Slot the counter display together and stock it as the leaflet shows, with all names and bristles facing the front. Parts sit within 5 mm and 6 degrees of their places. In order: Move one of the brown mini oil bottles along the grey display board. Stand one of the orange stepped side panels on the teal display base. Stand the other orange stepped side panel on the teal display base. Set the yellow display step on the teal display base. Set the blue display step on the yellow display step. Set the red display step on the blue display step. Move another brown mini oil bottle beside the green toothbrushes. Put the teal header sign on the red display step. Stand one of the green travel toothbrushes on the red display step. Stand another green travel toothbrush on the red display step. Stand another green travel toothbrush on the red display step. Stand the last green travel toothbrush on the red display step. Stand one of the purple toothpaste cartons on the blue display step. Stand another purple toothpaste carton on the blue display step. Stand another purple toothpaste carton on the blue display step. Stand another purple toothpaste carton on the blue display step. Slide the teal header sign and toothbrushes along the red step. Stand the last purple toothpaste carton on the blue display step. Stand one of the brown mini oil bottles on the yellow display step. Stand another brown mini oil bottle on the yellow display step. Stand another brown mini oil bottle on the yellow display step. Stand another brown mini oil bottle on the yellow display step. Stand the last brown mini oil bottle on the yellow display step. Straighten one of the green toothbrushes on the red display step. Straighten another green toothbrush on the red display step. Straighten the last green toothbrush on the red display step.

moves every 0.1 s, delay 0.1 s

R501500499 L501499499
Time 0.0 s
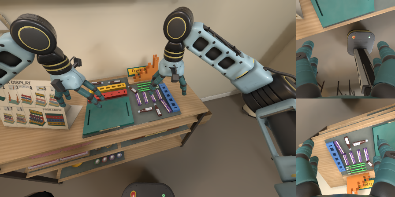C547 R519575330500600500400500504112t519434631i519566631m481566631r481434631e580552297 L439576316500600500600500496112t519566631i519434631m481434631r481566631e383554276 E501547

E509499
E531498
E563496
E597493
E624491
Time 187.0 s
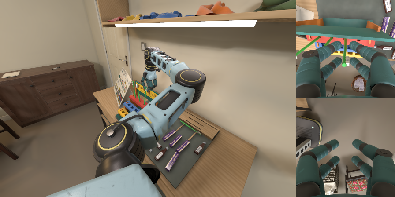C534 R615584129502600499557498418024t519480631i519520631m481520631r481480631e539531113 L501586407491599512564515425012t518513631i519486631m481485631r481516631e533543330 E570534

Lt500495500i500505500m500501500r500501500
Lt500495500i500505500m500499500r500501500
Lt500495500i500505500
Li500505500
Lt500496498i500506498m500508498r500493498
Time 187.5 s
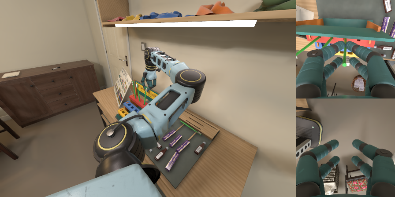C534 R615584129502600499557498418024t519480631i519520631m481520631r481480631e539531113 L501586407491599512564515425000t518506631i519492631m481486631r481516631e533543330 E570534

Lt500495498i500507497m500510497r500492498
Lt500496498i500505497m500508498r500493498
hold
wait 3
L498499502498500499500
L495499505496501497500t500497498
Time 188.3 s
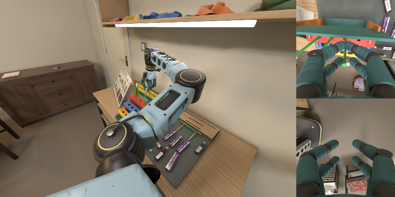C534 R615584129502600499557498418024t519480631i519520631m481520631r481480631e539531113 L501586407491599512564515425000t518505631i519493631m481488631r481515631e533543330 E570534

L493499508494501495500
L490499510493502494500i500504498
L491498510493501494500t500498499
L492496508494501495500
L495494506496501496500
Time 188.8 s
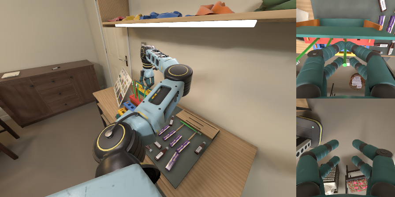C534 R615584129502600499557498418024t519480631i519520631m481520631r481480631e539531113 L498585410498600503564504423000t518505631i519493631m481488631r481515631e525541337 E570534

L496492502
L498492500
hold
hold
hold
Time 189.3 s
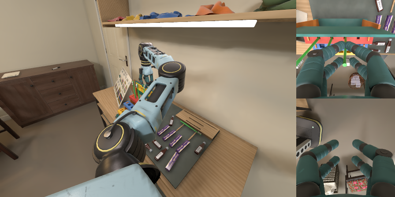C534 R615584129502600499557498418024t519480631i519520631m481520631r481480631e539531113 L497583411500600500563500422000t518505631i519493631m481488631r481515631e520540340 E570534

hold
L499495500
L499491500
L499491499500501500500i500503498
L500494499500503500500
L500497498500508500500
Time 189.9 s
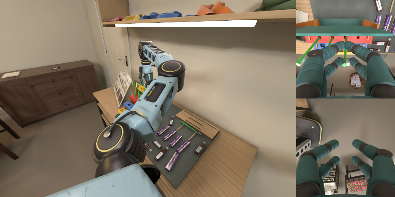C534 R615584129502600499557498418024t519480631i519520631m481520631r481480631e539531113 L497581411500600500562500422000t518505631i519492630m481488631r481515631e520539340 E570534

L500499498500513500500e501496498
L500500497500517500500
L500500496500520500500
L500500496500522500500
L500499496500523500500
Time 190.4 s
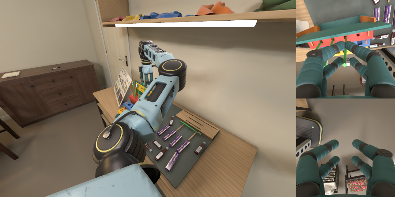C534 R615584129502600499557498418024t519480631i519520631m481520631r481480631e539531113 L498580411500600500544500410000t518505631i519492630m481488631r481515631e520538339 E570534

L500499496500523500500
L500499496500523500500
L499500496500523500500e502495497
L499500496500523500500
L499500496500523500500
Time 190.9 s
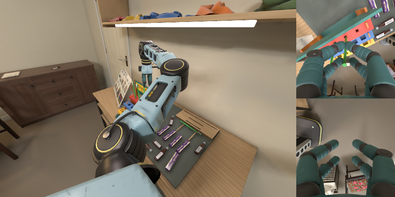C534 R615584129502600499557498418024t519480631i519520631m481520631r481480631e539531113 L498580409500600500510500401000t518505631i519492630m481488631r481515631e522537337 E570534

L499499496499523500500
L498499496499523500500
L498499496500523500500
L498500496500523500500
L498500496500523500500
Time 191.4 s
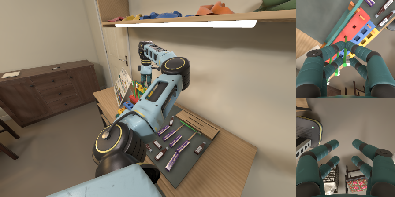C534 R615584129502600499557498418024t519480631i519520631m481520631r481480631e539531113 L498580407500600500475500403000t518505631i519492630m481488631r481515631e522535336 E570534

L497500496500523500500e501495497
L497500496500523500500e500494497
L497499496500523500500t500498499e500494497
L497499496500523501500e501496497
L497499497500522501500
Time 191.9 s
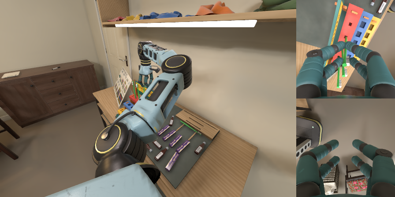C534 R615584129502600499557498418024t519480631i519520631m481520631r481480631e539531113 L497580406501600500443501418000t518505631i519492630m481488631r481515631e523533335 E570534

L497500498500521500500
L497500498500517500500
L497500498500513500500
hold
hold
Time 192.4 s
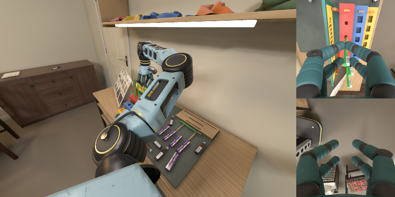C534 R615584129502600499557498418024t519480631i519520631m481520631r481480631e539531113 L496580405500600500424500436000t518505630i519492630m481488631r481515631e523532334 E570534

hold
hold
L498499499500500499500
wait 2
L498500499500500499500
L498501499
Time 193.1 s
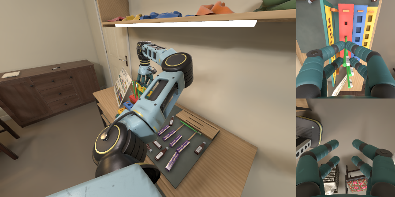C534 R615584129502600499557498418024t519480631i519520631m481520631r481480631e539531113 L496580405501600500423501437000t518505630i519492630m481488631r481515631e523532334 E570534

L499503499t500499499
L499504500
L499505500
L499507500
L499508499i500503499
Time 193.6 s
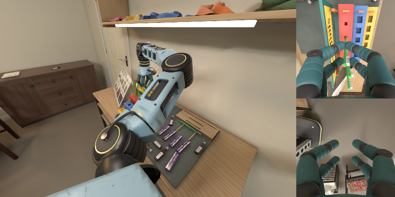C534 R615584129502600499557498418024t519480631i519520631m481520631r481480631e539531113 L496581405502600500423501437000t518506630i519493630m481488631r481515631e523532334 E570534

L499509499
L499509499
Lt500498499
L499503500
hold
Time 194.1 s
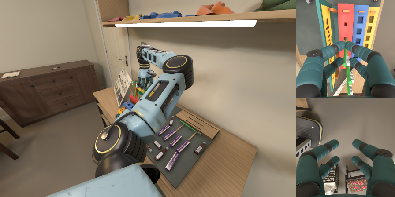C534 R615584129502600499557498418024t519480631i519520631m481520631r481480631e539531113 L496585405502600500423501436000t518506630i519493630m481488631r481515631e524533334 E570534

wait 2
Lt501500500i500502499m500505498r500495498
Lt500507501i500495500m500499499r500500499
Lt500514501i500487501m500493500r500505500
Lt500515501i500486501m500491500r500506500
Lm500492500r500506500
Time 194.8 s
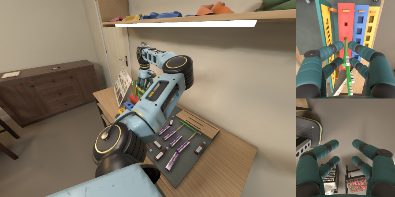C534 R615584129502600499557498418024t519480631i519520631m481520631r481480631e539531113 L496585405502600500423501437018t518517631i519484631m481483631r481518631e524534334 E570534

Lr500503500
Lt500501500m500498500
hold
Lt500499500i500501500
Li500501500
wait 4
L499494499
L499484499
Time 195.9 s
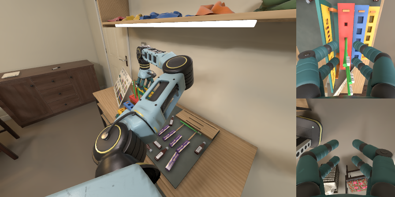C534 R615584129502600499557498418024t519480631i519520631m481520631r481480631e539531113 L496585405502600500423501437026t519521631i519479631m481479631r481521631e524534334 E570534

L501475499
L506472497e497487495
L516476490
L531485479
L542497470500500501500
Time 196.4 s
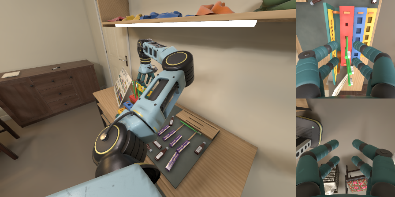C534 R615584129502600499557498418024t519480631i519520631m481520631r481480631e539531113 L500576403502600500423501437026t519521631i519479631m481479631r481521631e526529330 E570534

L548509465
L550519466
L549527470
L548533475e525515469
L547537479
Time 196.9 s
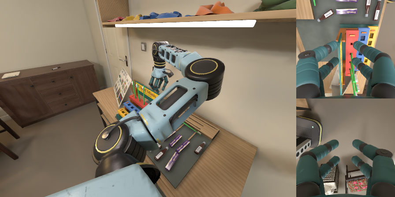C534 R615584129502600499557498418024t519480631i519520631m481520631r481480631e539531113 L518580391500600501423501436026t519521631i519479631m481479631r481521631e538533317 E570534

L546540483
L546543487
L545544490
L544545492
L543546494
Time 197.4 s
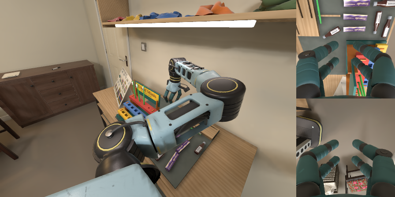C534 R615584129502600499557498418024t519480631i519520631m481520631r481480631e539531113 L539598383500600500423500437026t519521631i519479631m481479631r481521631e546542307 E570534

L543547496e505523499
L542548498
L541549499
L540550500
L540550501
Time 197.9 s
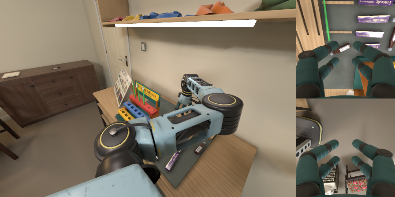C534 R615584129502600499557498418024t519480631i519520631m481520631r481480631e539531113 L557618381499600500423499436026t519521631i519479631m481479631r481521631e548553306 E570534

L538549501500501499500
L535547502
L529542501
L523534500
L514522500
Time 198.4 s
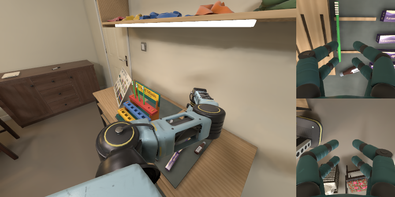C534 R615584129502600499557498418024t519480631i519520631m481520631r481480631e539531113 L574639381499600499422499437026t519521631i519479631m481479631r481521631e545566313 E570534

L507511501
hold
hold
hold
hold
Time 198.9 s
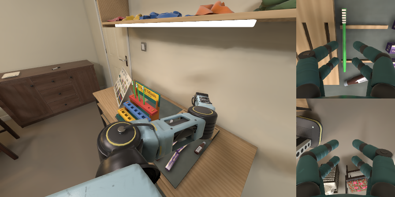C534 R615584129502600499557498418024t519480631i519520631m481520631r481480631e539531113 L578645381500600500422500437026t519521631i519479631m481479631r481521631e544570315 E570534

hold
Le499495502
Le499489505
Le498483507
Le497482508
hold
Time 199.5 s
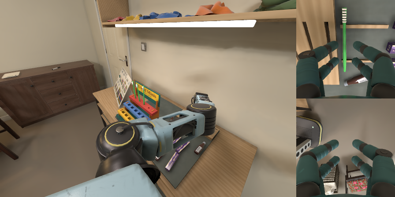C534 R615584129502600499557498418024t519480631i519520631m481520631r481480631e539531113 L578645381500600500422500437026t519521631i519479631m481479631r481521631e543567316 E570534

Le497491505
hold
hold
hold
hold
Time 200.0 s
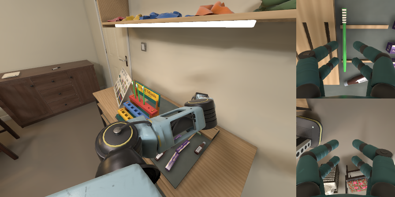C534 R615584129502600499557498418024t519480631i519520631m481520631r481480631e539531113 L578645381500600500422500437026t519521631i519479631m481479631r481521631e543563318 E570534

L498509499500499500500t500498499i500502499m500503499r500498499
L497518499t500493498i500510497m500511497r500490497
L497521499t500497499i500503499m500504499r500497499
L498517499t500493498i500511497m500511496r500489497
L498511500t500500501i500500501m500501501r500500501
L499507499t500494498i500509497m500509497r500492497
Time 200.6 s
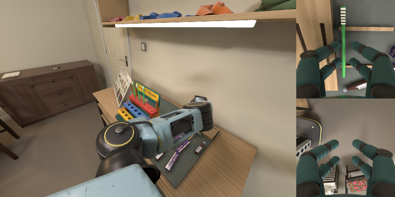C534 R615584129502600499557498418024t519480631i519520631m481520631r481480631e539531113 L577651380500600500423500436015t519516630i519485629m481486630r481515629e542567319 E570534

L498503499t500500501i500500501m500500501r500500501
L496501498t500502501i500496502m500495502r500504502
L495500497m500492503
L494501496i500493503m500492503
L495501497i500494502m500493502
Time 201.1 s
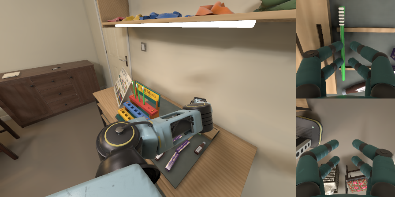C534 R615584129502600499557498418024t519480631i519520631m481520631r481480631e539531113 L577653380500600500423500436013t519516631i519487630m481487630r481514630e542568319 E570534

L496502498m500494502
hold
L499503500m500496501
L501503502
L502502503m500497501
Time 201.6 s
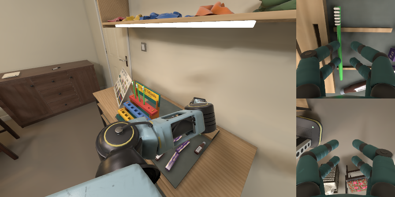C534 R615584129502600499557498418024t519480631i519520631m481520631r481480631e539531114 L576653379500600500423501436018t519516631i519482631m481482631r481516631e543567318 E570534

hold
Li500500501
Li500501500m500501500
hold
Li500502500m500502500
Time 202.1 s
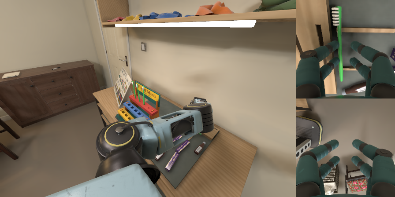C534 R615584129502600499557498418024t519480631i519520631m481520631r481480631e539531113 L577653380500600500423500436019t519516631i519481632m481480632r481516631e542568319 E570534

Li500502499
Li500503499m500502499
Lm500503499
Li500502500
hold
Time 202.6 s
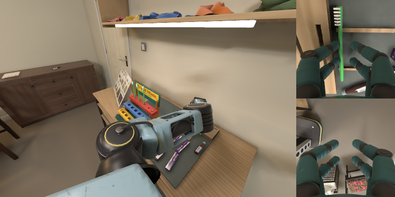C534 R615584129502600499557498418024t519480631i519520631m481520631r481480631e539531113 L577653380500600500423500436017t519516631i519483631m481482631r481516631e542568318 E570534

hold
hold
hold
hold
L499501503
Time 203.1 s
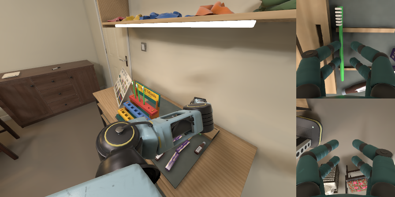C534 R615584129502600499557498418024t519480631i519520631m481520631r481480631e539531113 L577653380500600500423500436016t519516631i519484631m481483631r481516631e542568319 E570534

L500501504
L499501504
L499501502
L497500500
L496500498i500499500
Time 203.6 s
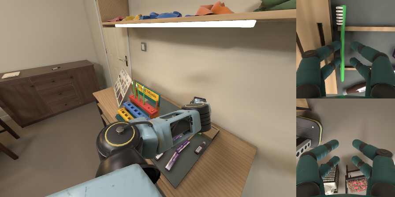C534 R615584129502600499557498418024t519480631i519520631m481520631r481480631e539531113 L577653381500600500423500436016t519516631i519484631m481484631r481516631e541569320 E570534

L495499496
L495500496
L496499497
L497499498
L498500500
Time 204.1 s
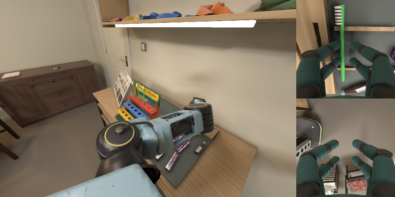C534 R615584129502600499557498418024t519480631i519520631m481520631r481480631e539531113 L576653380500600500423500436017t519516631i519483631m481484631r481516631e543567318 E570534

L500500501
L501500502
L502499503
hold
hold
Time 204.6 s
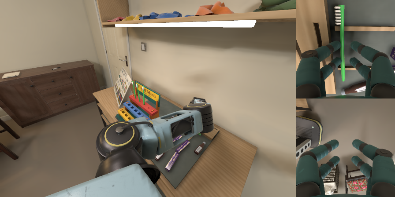C534 R615584129502600499557498418024t519480631i519520631m481520631r481480631e539531113 L576653380500600500423500436017t519516631i519483631m481484631r481516631e542568319 E570534

L500500500
hold
L499500500
L499500500
L500500499
L502500499500499500500
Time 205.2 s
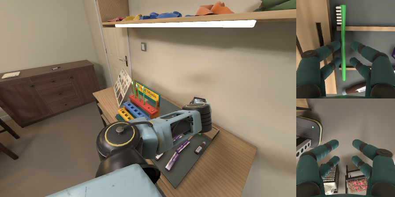C534 R615584129502600499557498418024t519480631i519520631m481520631r481480631e539531113 L577653381500600500423500436017t519516631i519483631m481484631r481516631e542568319 E570534

hold
L500501499
L497501498
L495501497
L494500496
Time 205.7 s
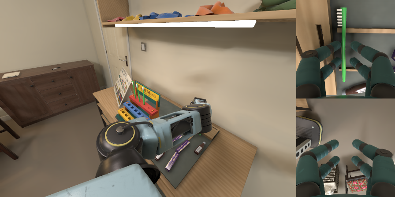C534 R615584129502600499557498418024t519480631i519520631m481520631r481480631e539531113 L577654380500600500423500436017t519516631i519484631m481484631r481516631e542569319 E570534

L495499496
L496499497
hold
L500500501
L502500503
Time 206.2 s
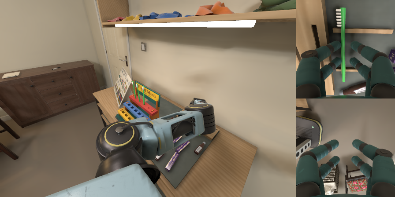C534 R615584129502600499557498418024t519480631i519520631m481520631r481480631e539531113 L576654379500600500423500436017t519516631i519484631m481484631r481516631e543567317 E570534

hold
hold
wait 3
L498500500
L498502500500499499500
L498505500
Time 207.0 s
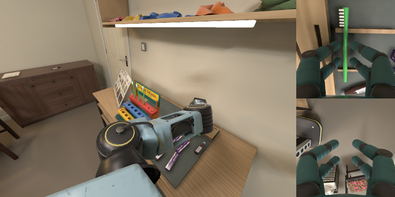C534 R615584129502600499557498418024t519480631i519520631m481520631r481480631e539531113 L577654380500600500423500436017t519516631i519484631m481484631r481516631e542568318 E570534

hold
hold
hold
hold
Lt500495500i500505500m500505500r500496500
hold
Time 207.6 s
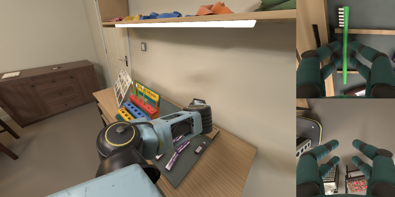C534 R615584129502600499557498418024t519480631i519520631m481520631r481480631e539531113 L576655380500600500424500435017t519516631i519484631m481484631r481516631e542569318 E570534

Li500505500m500505500r500496500
Lt500495500i500505500m500505500r500496500
Lt500495500i500505500m500505500r500496500
Lt500499500i500503500m500505500r500495500
Lt500496498i500508497m500507497r500493497
Lt500486493i500522488m500521488r500479489
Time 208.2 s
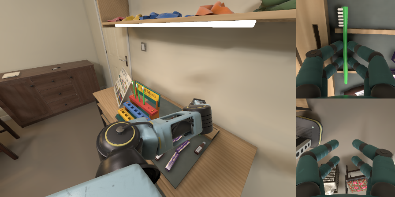C534 R615584129502600499557498418024t519480631i519520631m481520631r481480631e539531113 L577655380500600500424500435005t519510632i519489632m481490632r481511631e542569318 E570534

Lt500477486i500533477m500533477r500468478
Lt500476485i500535474m500535474r500465475
L499494500m500534475
L498485500e503488498
L495476500499498498500e505479497
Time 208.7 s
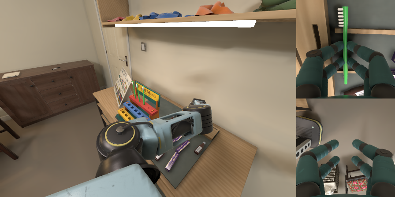C534 R615584129502600499557498418024t519480631i519520631m481520631r481480631e539531113 L576655379500600500424500435001t519508630i519491631m481492631r481509630e542569318 E570534

L489471499496494496500t500478487e504473499
Re502499501 L481468497492490493500e502466499
L473466495490486490500e499461500
L465464492489484489500e496456501
L459462489489484488500
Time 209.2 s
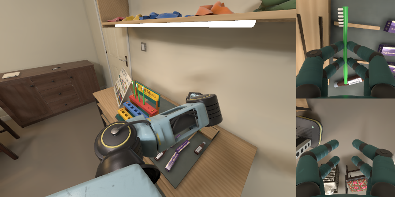C534 R615584129502600499557498418024t519480631i519520631m481520631r481480631e538531113 L571643379508599494431501428001t519508630i519491631m481492631r481509630e544556317 E570534

L454461488490484488500
L450461488490484487500
L448462490491484486500
L447463492491484486500
L447465494492484486500e472464514
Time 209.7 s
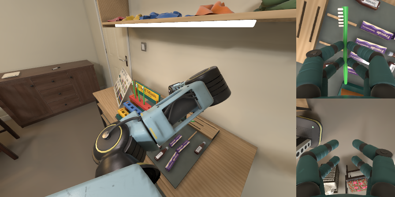C534 R615584129502600499557498418024t519480631i519520631m481520631r481480631e539531114 L553626374531594485451502413001t519508630i519491631m481492631r481509630e539535317 E570534

L448467496493484486500e468467516
L449469499494484485500
L450471502494484485500
L452474505495484484500
L455476508496484484500
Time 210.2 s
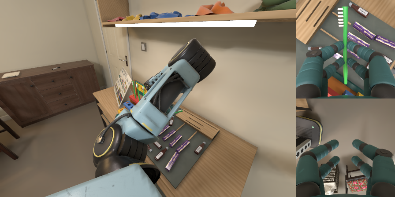C534 R615584129502600499557498418024t519480631i519520631m481520631r481480631e539531113 L532612373554583486474501404001t519508630i519491631m481492631r481509630e526521324 E570534

L459479510497484484500
L462481512498484484500
L466483514499484484500
L470485515500484484500
L474487516501484484500
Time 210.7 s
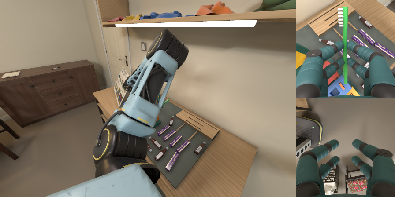C534 R615584129502600499557498418024t519480631i519520631m481520631r481480631e539531113 L515602378575567499498501400001t519508630i519491631m481492631r481509630e511517332 E570534

L477489517502484484500
L481491518503484484500
L484493518503484484500
L488495517504484484500e471501508
L490496516505484484500
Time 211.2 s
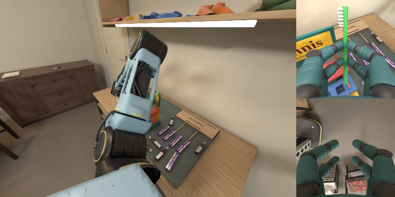C534 R615584129502600499557498418024t519480631i519520631m481520631r481480631e539531113 L507597386586547519522500402001t519508630i519491631m481492631r481509630e498517338 E570534

L493497515506484484500
L494498514506484485500
L496499513507483485500
L496500511508483486500e489510508
L495501509508484486500e492513509
